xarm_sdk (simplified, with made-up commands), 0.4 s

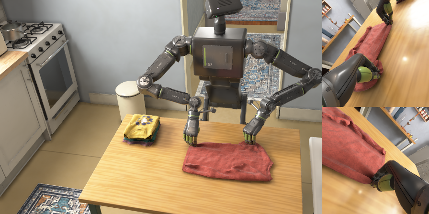R 436 -68 16, 5 0 -100, 100 0 5, 0, tips 14 39 125, 19 52 126, 3 50 125, -12 47 122, -28 49 109. L 364 207 18, 3 -4 -100, -79 61 -5, 0, tips 15 -40 126, 21 -53 126, 2 -48 126, -13 -46 122, -28 -49 109. Base. Camera 1966 312 1352, -78 -28 -56, -28 96 -9
right.set_servo_cartesian([436.3, -68.3, 16.1, 177.0, 0.1, 90.1])
right.set_gripper_position(0)
right.move_thumb(14.1, 39.3, 125.1)
right.move_index(19.1, 52.1, 126.0)
right.move_middle(3.5, 50.2, 125.5)
right.move_ring(-12.3, 47.3, 121.9)
right.move_little(-27.9, 49.3, 109.1)
left.set_servo_cartesian([364.3, 207.4, 17.9, -177.3, -0.9, -127.9])
left.set_gripper_position(0)
left.move_thumb(15.5, -40.0, 126.2)
left.move_index(21.3, -53.1, 126.4)
left.move_middle(1.9, -47.7, 126.3)
left.move_ring(-12.6, -46.5, 121.8)
left.move_little(-27.8, -48.8, 109.4)
base.move(0.0, 0.0, 0.0)

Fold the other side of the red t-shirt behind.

right.set_servo_cartesian([439.3, -68.4, 21.7, 180.5, 0.0, 90.1])
right.move_thumb(18.8, 71.5, 109.8)
right.move_index(19.6, 33.4, 117.7)
right.move_middle(4.6, 41.7, 121.2)
right.move_ring(-12.3, 47.5, 121.7)
right.move_little(-27.8, 49.3, 109.1)
left.set_servo_cartesian([370.6, 208.3, 35.8, -179.2, -1.3, -125.6])
left.move_thumb(19.1, -76.4, 110.2)
left.move_index(19.1, -32.7, 118.1)
left.move_middle(4.4, -38.3, 121.3)
left.move_ring(-12.6, -47.2, 121.8)
left.move_little(-27.7, -48.7, 109.4)
